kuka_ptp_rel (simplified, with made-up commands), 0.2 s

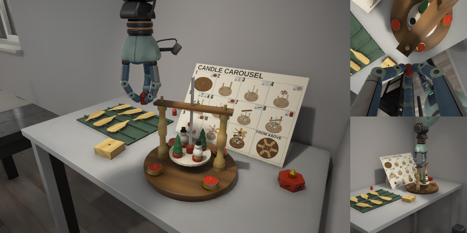R joints 5 18 106 1 49 151, 454 -42 218, 1 0 -100, -92 -39 -1, 14, tips 0 -15 146, 13 7 146, -13 7 146. Torso joints 279. Base. Camera 46 -404 399, 77 50 -40, 55 -84 1

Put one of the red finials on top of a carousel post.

PTP_REL {A1 2.04, A2 1.52, A3 -7.80, A4 0.27, A5 6.30, A6 -2.09}
GRIP(0.0)
